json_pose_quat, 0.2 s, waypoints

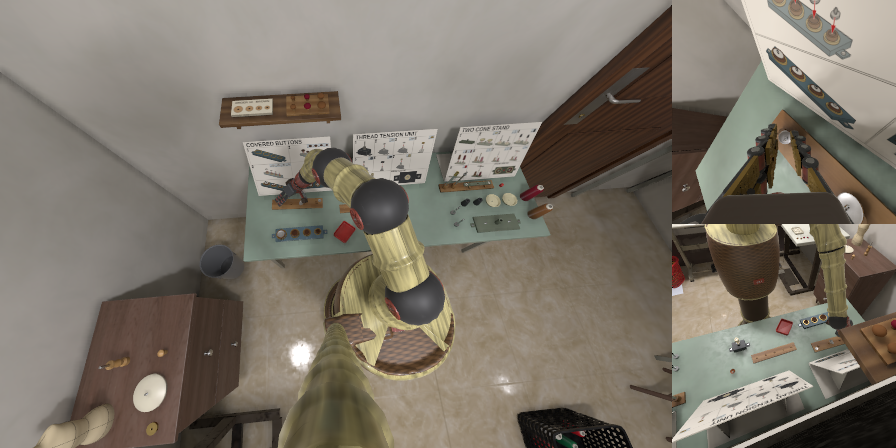R 627 382 42, 4 61 -79, 54 -68 -50, 20. Base. Camera 36 186 1128, 35 -6 -93, -17 -99 0
{"arm": {"position": [0.627, 0.382, 0.042], "rotation": [0.305, -0.909, -0.263, -0.108], "gripper": 0.020}, "base": [0.000, 0.000, 0.000]}

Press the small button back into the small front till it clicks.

{"arm": {"position": [0.628, 0.385, 0.038], "rotation": [0.304, -0.908, -0.266, -0.112], "gripper": 0.014}}
